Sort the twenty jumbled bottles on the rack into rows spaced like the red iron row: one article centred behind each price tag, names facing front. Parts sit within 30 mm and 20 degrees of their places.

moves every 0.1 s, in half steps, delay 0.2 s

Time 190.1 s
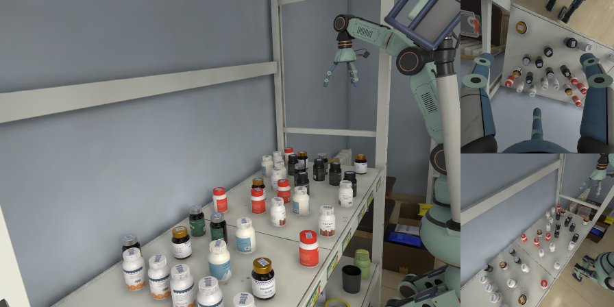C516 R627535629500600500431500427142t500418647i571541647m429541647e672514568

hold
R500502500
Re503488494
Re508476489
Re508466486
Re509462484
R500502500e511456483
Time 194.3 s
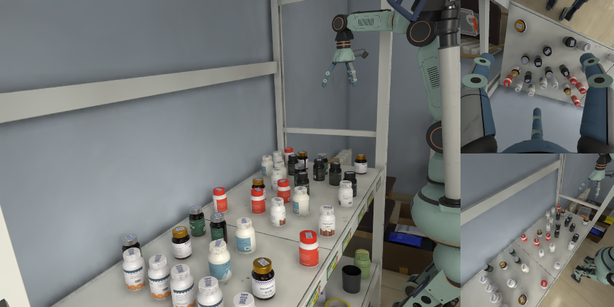C516 R622535625499600500433500426142t500418647i571541647m429541647e674490558

B506520519
B506523522
B507526524
B508528526
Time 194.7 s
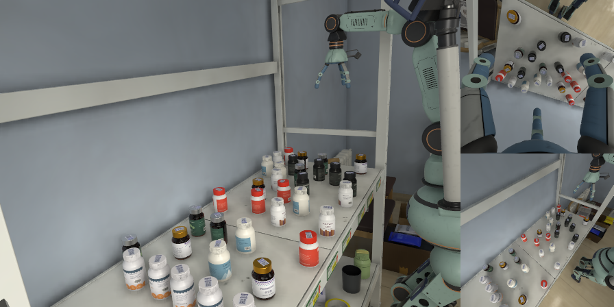C516 R611535618499600500437500423142t500418647i571541647m429541647e665490552

B508531528
B508533530
B509534532
B509535533
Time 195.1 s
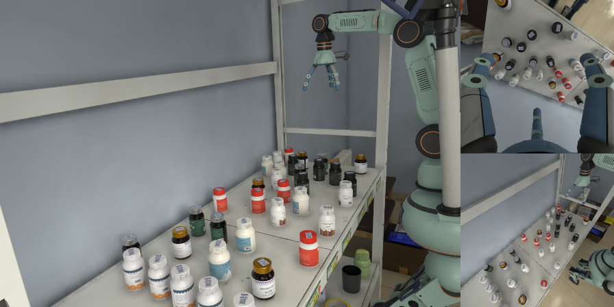C516 R594535604500600500443500418142t500418647i571541647m429541647e653490543

B509536534
B510538535
B510539535
B510539536
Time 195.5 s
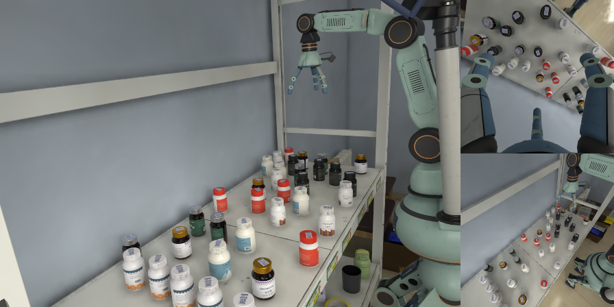C516 R575535585500600500452500412142t500418647i571541647m429541647e639490530

B510538536
B510538536
B510539536
B510538535
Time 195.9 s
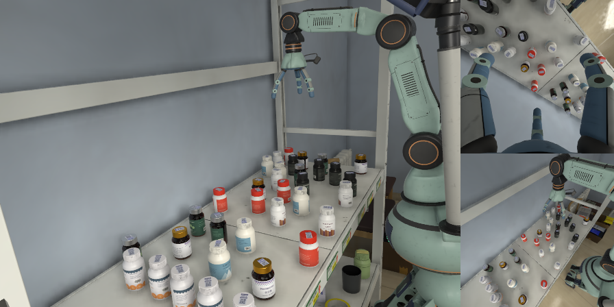C516 R554535559500600500463500407142t500418647i571541647m429541647e626490515

B509537534
B509536533
B509535532
B509533531
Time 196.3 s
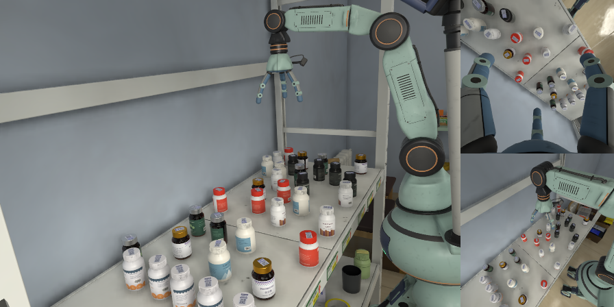C516 R540535538500600500472500404142t500418647i571541647m429541647e616490499

B508531530
B508529527
B507527525
B506525523
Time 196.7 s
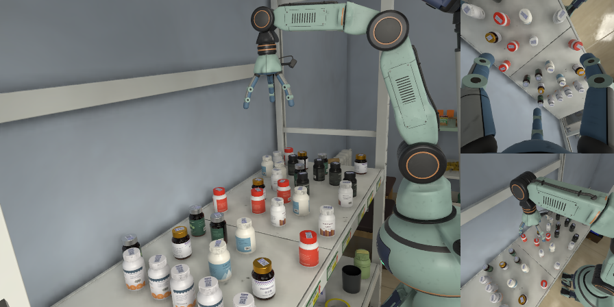C516 R529535516500600500481500402142t500418647i571541647m429541647e608490484

B506522521
B506519518
B505516515
B504514512
